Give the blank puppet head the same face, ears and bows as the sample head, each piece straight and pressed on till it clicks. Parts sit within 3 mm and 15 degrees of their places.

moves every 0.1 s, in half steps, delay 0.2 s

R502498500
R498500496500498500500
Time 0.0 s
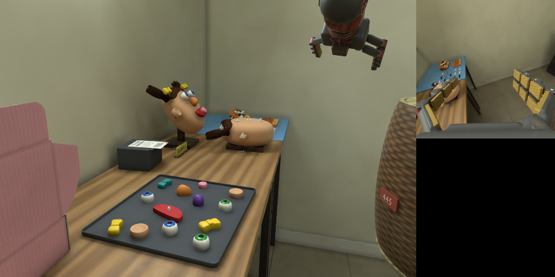C515 R592502463543539582585514449132e599378395

R489504491498494500500
R476512478496488500500
R462518464494480502500
R443526452490472501500
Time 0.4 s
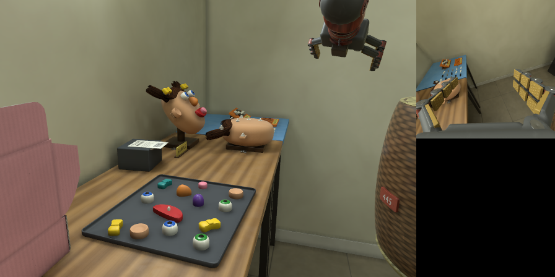C515 R590503461540539583587513452132e598378394

R428534443488466501500
R420538435486462501500
R415540431486460499500
R415540431486460497500
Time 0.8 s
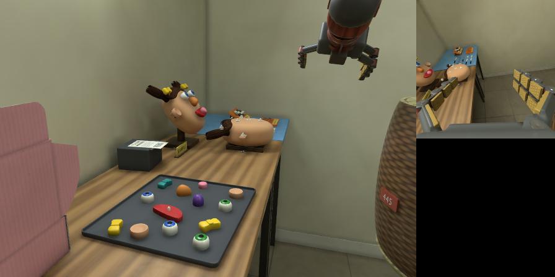C515 R577509450522545587595511470132e595379389

R415542431484458497500
R415542431484458497500
R413540432486458497500
R413540432486458495500
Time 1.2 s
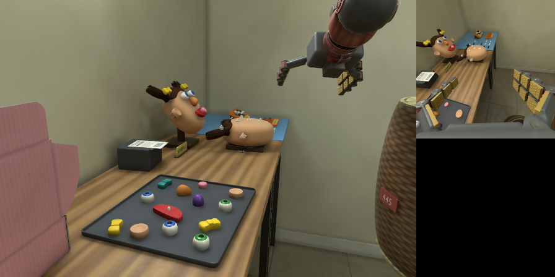C515 R559519435497553585600507499132e591381381

R413540430486458495500
R415540429486456495500
R415540429486456493500
R417540431487458491500
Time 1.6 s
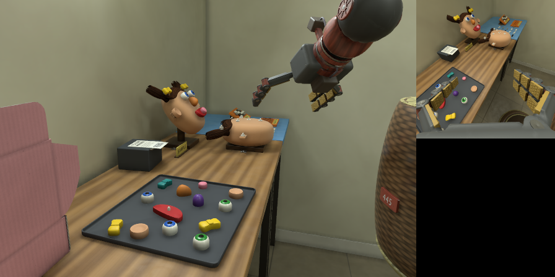C515 R540528420476561576596504528132e586385375

R415540431487458491500
R417538433489458493500
R424534439489460493500
R436528446491466493500
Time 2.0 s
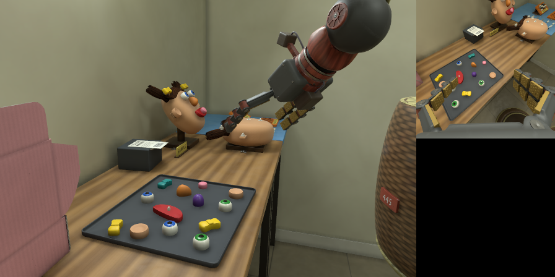C515 R520538402458569559582501558132e579390371

R449522457494472494500
R464516470496480496500
R477508483496486498500
R489502491496492498500
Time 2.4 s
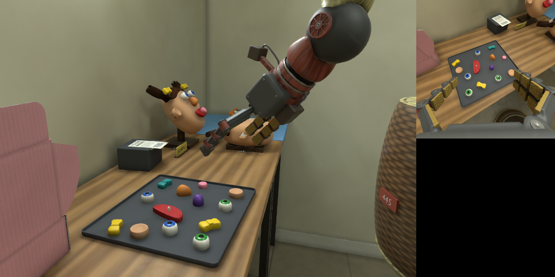C515 R509543393451573548569499572132e575393370

R498498498
hold
hold
hold
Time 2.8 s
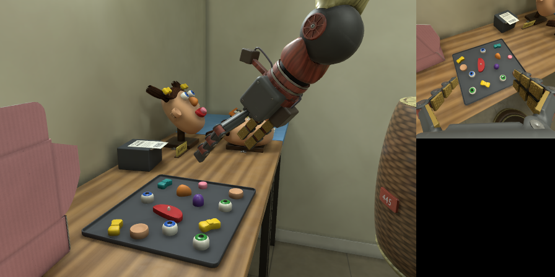C515 R507545391450575544566500575132e574394370

hold
R502496504
R504494504
R504494504
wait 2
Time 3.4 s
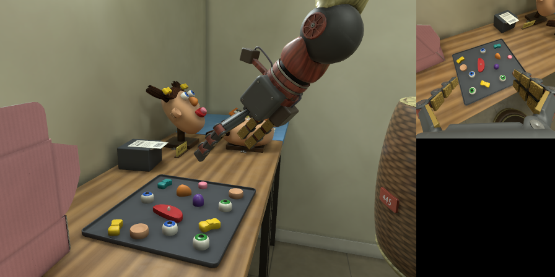C515 R507544391450575544566500575132e575394370

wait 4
R498490504
R493488509
R473508520
R454536531500498500460
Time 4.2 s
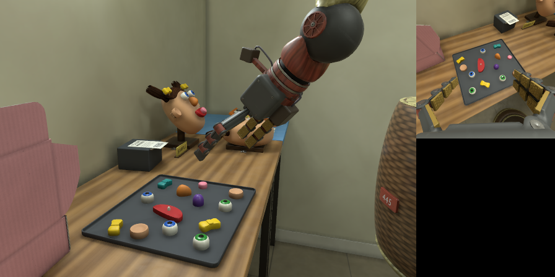C515 R507544391450575544566500575132e575393371

R437560542498498498460
R429574547498498498460
R429576547498498498500
R437574542
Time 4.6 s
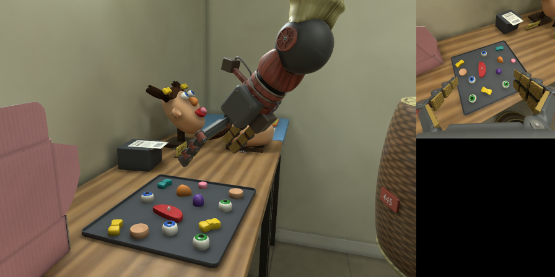C515 R495553398450576543565500576132e562404376

R450562533498498500460
R464550524498498500460
R479534517500498502460
R491524509500498502460
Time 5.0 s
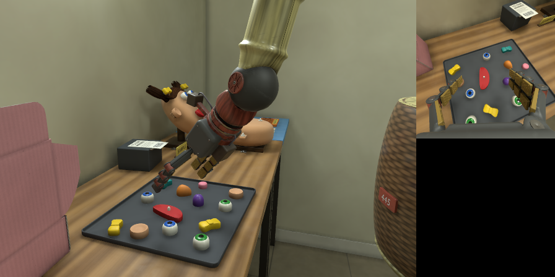C515 R482568406451577542565500576107e551417381

R496510504500500500461
hold
hold
hold
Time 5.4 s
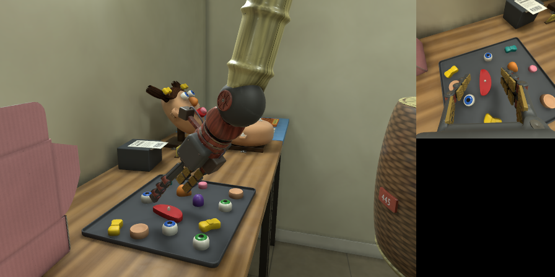C515 R479573408451577542564499577070e549421381

hold
hold
hold
R502506502
R502514500
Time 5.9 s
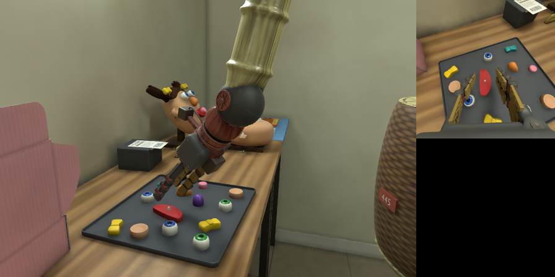C515 R479573407451577542564499577054e549421381

R502526500
R500530500498498502500
R502530502
R502524502
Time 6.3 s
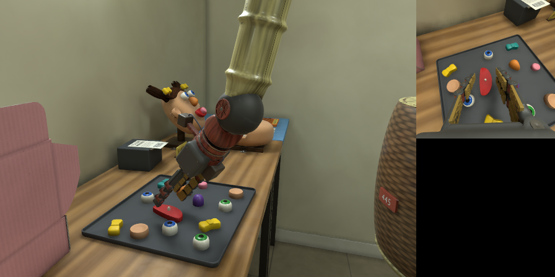C515 R479578407451577541564500577054e547426381

R504518502500500500500
R502510502
hold
R502502502
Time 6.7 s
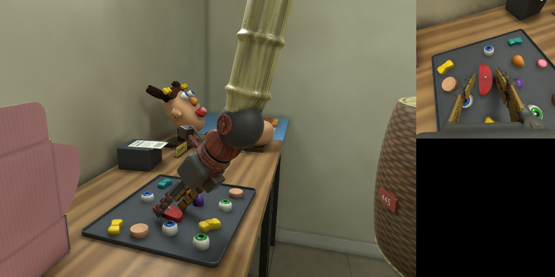C515 R479583407450576541564500577054e545430381

hold
hold
R502498502498500500472
R502496502
hold
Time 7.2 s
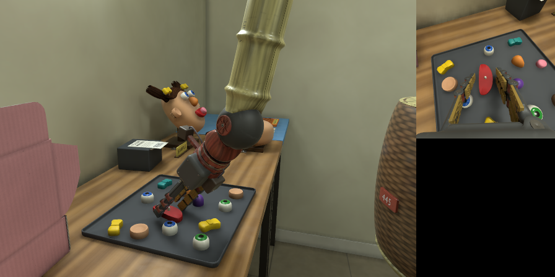C515 R479583407450576541564500577054e545430381

hold
hold
hold
hold
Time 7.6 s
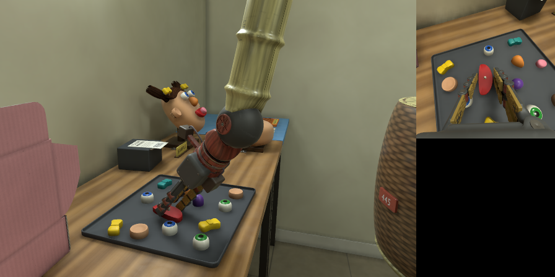C515 R479582407450577541564500577038e545429381

hold
hold
R502484502
R502468506
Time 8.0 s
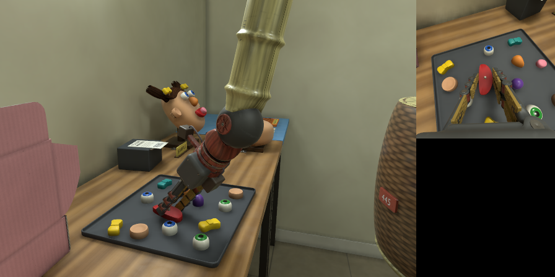C515 R479582407450577541564500577037e545429381

R506450526500506500500
R514444553500512500500
R520444585500518500500
R525448607500522500500
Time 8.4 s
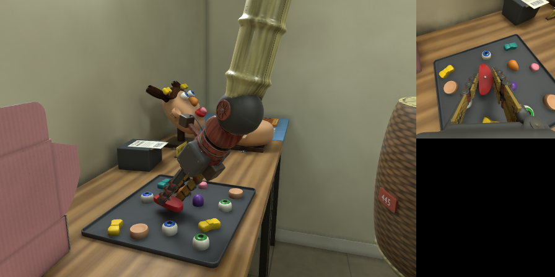C515 R480574412452577543567500575036e549422384

R530454616502524500500
R532456620502526500500
R538458618502528500500
R540460618502528500500
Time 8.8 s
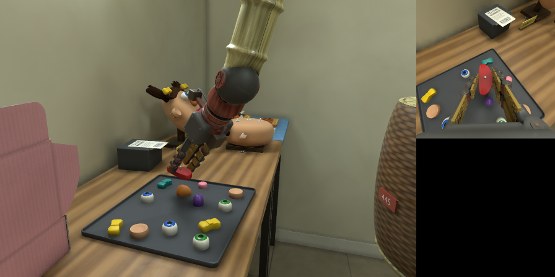C515 R484565433458577549577501564036e552416393

R544462617502528500500
R546462615502526500500
R550464615502526500500
R554464613502528500500
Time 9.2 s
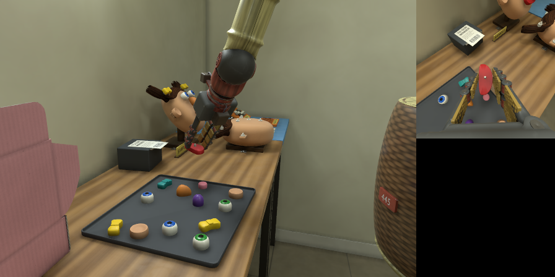C515 R492557458469577556588501548036e557410406

R557466610500528498500
R559466610502528498500
R561468608502528500500
R565470604502528500500
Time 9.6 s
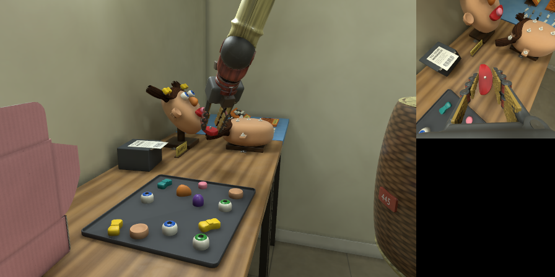C515 R503550483481577561595501530036e562405417

R567468604502528500500
R571470602502528500500
R575472599502528500500
R577474597502528498500
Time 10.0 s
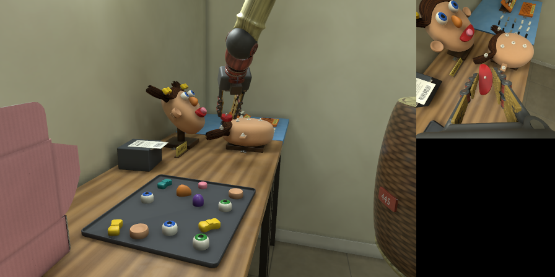C515 R518544509495577564600501507036e569402431

R579472597502528498500
R580476595502526500500
R580480589502526500500
R577486579502524500500
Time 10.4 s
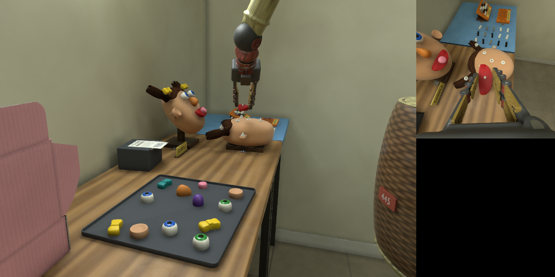C515 R532540528506577564599500490036e573402439

R566490566502520500500
R553498551502516500500
R536504532500510498500
R521508517500506498500
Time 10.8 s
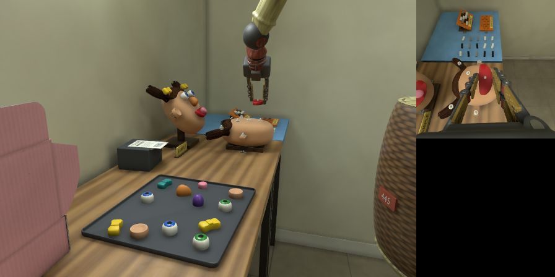C515 R548538546517577562596501472036e579405450

R508502505
hold
hold
hold
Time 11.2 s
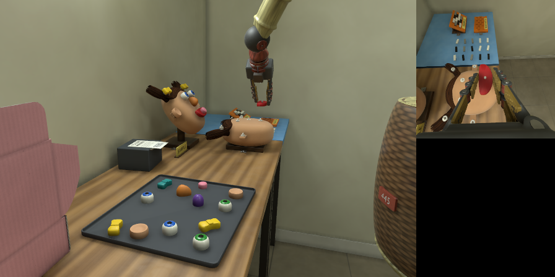C515 R551540549520577561595500470036e579406452

hold
R502498498
R502498496
R502498494
R502496494
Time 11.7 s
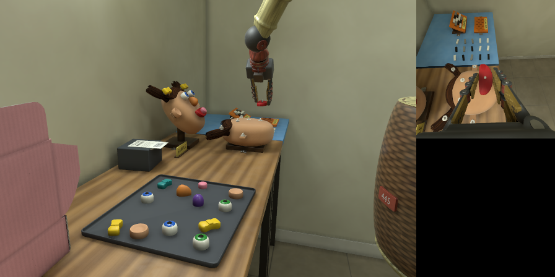C515 R551540548520577561595500470036e579407452

hold
hold
hold
R502500494
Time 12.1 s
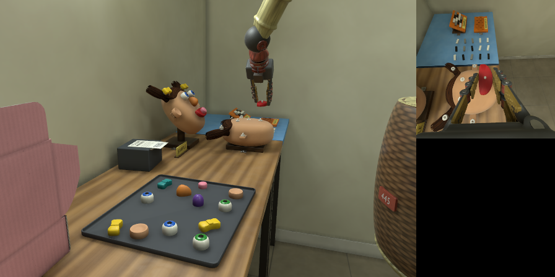C515 R551540548520577561595500470036e579406452

R499508488
R497520482
R497528482502500502500
R497530484
R499524488
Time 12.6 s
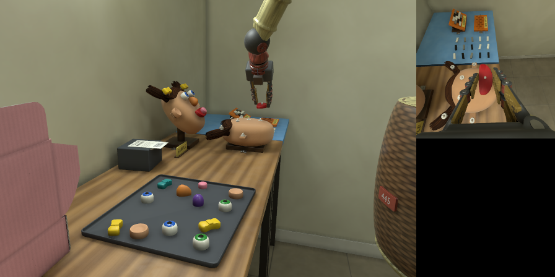C515 R550543546520577561595500470036e578408452

R501514492
R502506496
hold
hold
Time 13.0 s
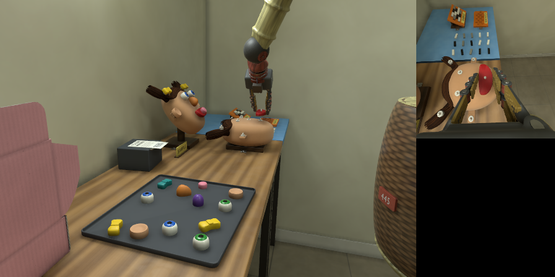C515 R549549544519576562595500470036e576411452

hold
hold
hold
R504494498
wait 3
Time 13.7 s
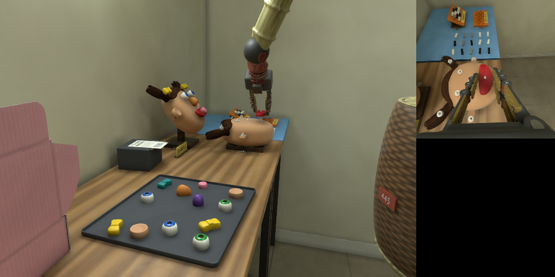C515 R549549544519576562595500470036e576411452

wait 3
R504500498
R504506498
R504508498
R502508498
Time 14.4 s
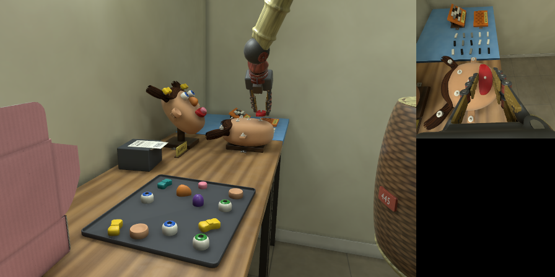C515 R550549544519576562595500470036e576411453

R502506498
R504506496
R504506496
R504508498
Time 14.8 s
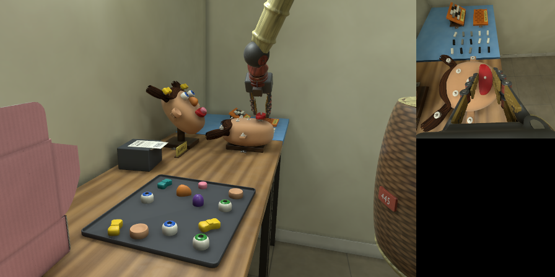C515 R550552544519576562595500470036e576413453

R502506498
R502504498
R502500498
hold
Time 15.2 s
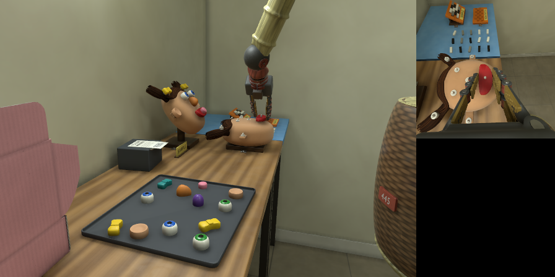C515 R550554544519576562595500470036e575415454

hold
R502506496
R502512496
R502520494
R502530494
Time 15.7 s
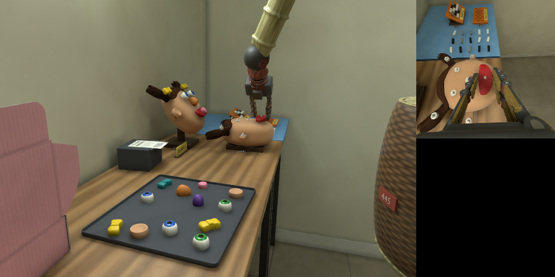C515 R550554544519576562595500470036e575416454

R502536494
R501540492
hold
R500536494
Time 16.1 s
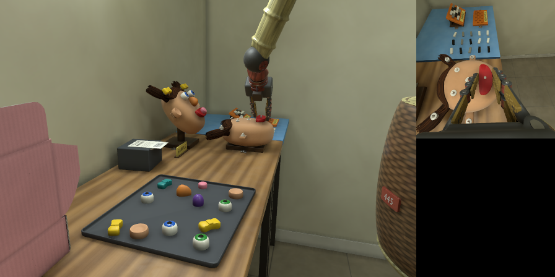C515 R550554544520575564595501469036e574417455

R502524496
R502512498
R502500498
R502490498
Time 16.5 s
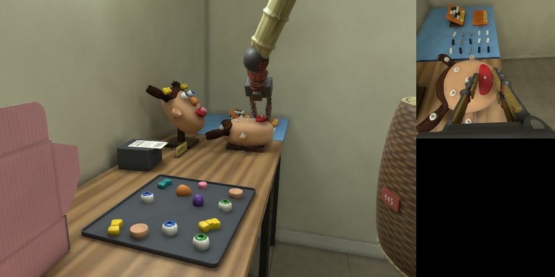C515 R550554544520575563595500469036e574417455

R502488498
hold
hold
R502492498500498500510
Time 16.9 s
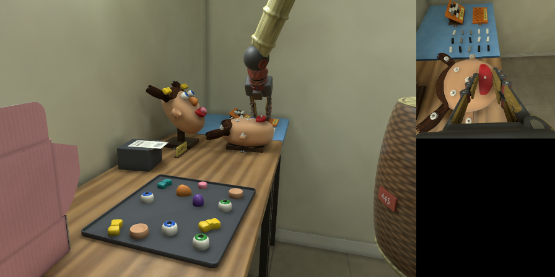C515 R550554544520576561595500469036e575415454

R502494498
hold
hold
hold
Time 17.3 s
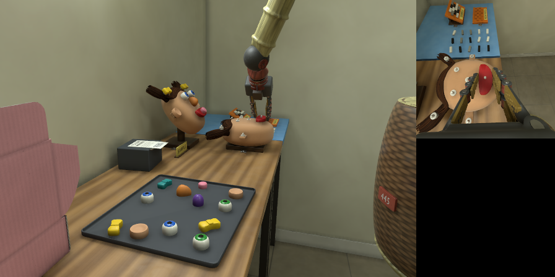C515 R550554544519576562595500470040e575415454

R502500498
hold
hold
hold
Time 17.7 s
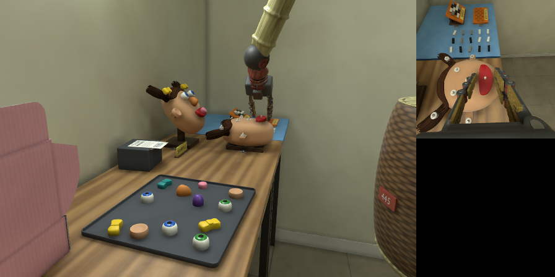C515 R550554544519577561595500470046e575415454

hold
R504482496
R499466492
R486458471498498502500
R472464442498494500495
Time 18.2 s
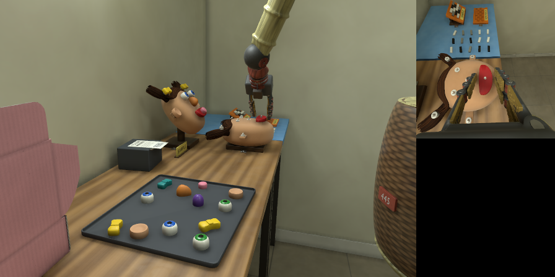C515 R550552544519576562595500470046e576415454

R456478413496490500500
R443496394494488500500
R436508386494488502500
R436514384494486502500
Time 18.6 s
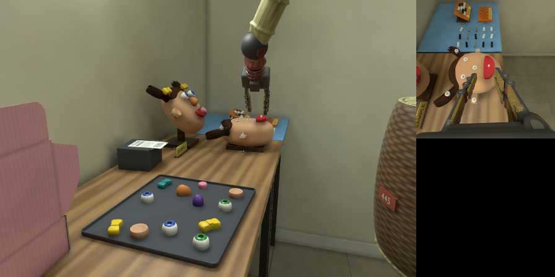C515 R542547530515578561597500475046e575407446

R438518386494486500500
R440520386494486500500
R440524386494488502500
R438524386492486503500
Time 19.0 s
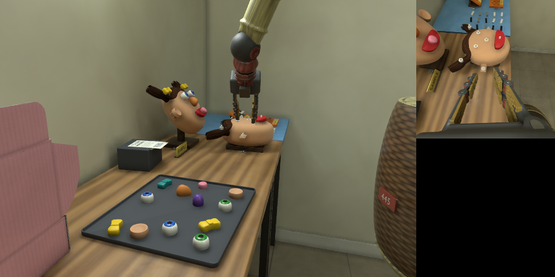C515 R527551502508580559599500486041e566405431

R438528386492486501500
R438530386494486500500
R438534386494486500500
R438534388492488501500
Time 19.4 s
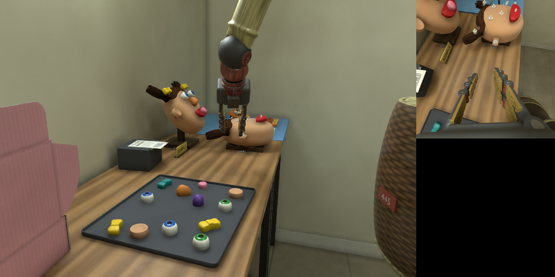C515 R516556481503582557600500495041e560406422

R443538394492488501500
R447540401494488502500
R456538417496490502500
R468534436496492500500
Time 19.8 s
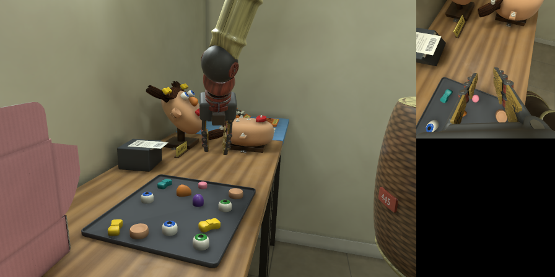C515 R502565455498585553600500505041e549412407

R481530461496494500500
R491524481
R498512494
hold
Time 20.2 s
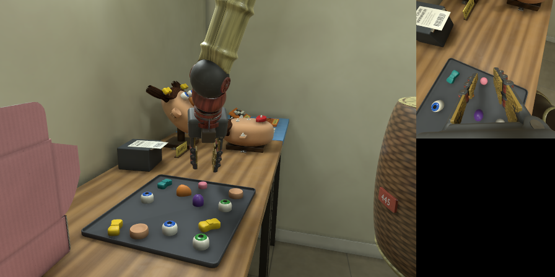C515 R497571446496585552600500509041e545417403

hold
hold
hold
hold
R502498500
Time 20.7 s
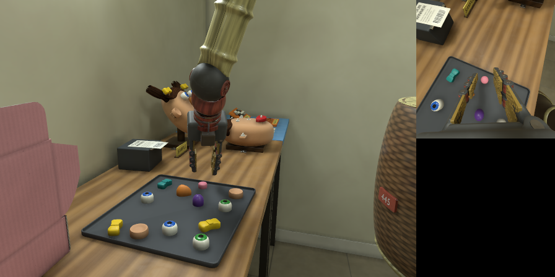C515 R496573446495586551600500509041e544418402

R502498502
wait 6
R500506500
R498514498
R496524498
